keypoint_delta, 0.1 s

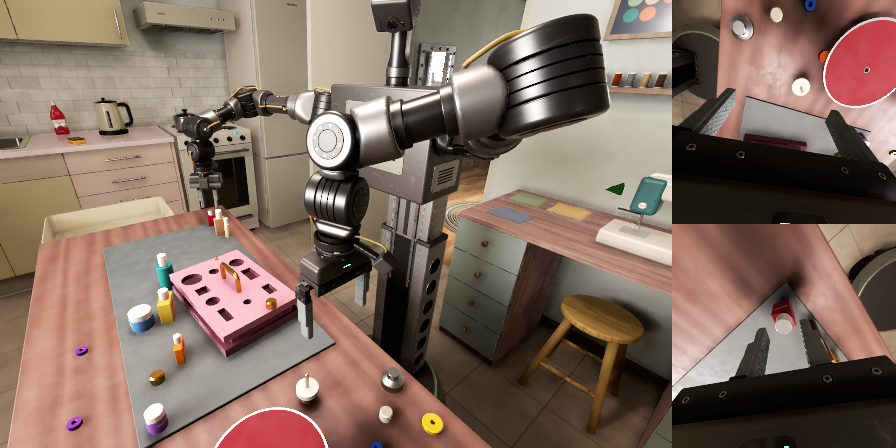R -483 473 1164, 0 100 0, 99 0 15, 38. L 5 371 430, 0 100 0, -75 0 -66, 110. Base. Camera 1413, 1 43 90, 100 -2 0

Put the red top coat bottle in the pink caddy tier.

R500500499500500500500500500 L500500500
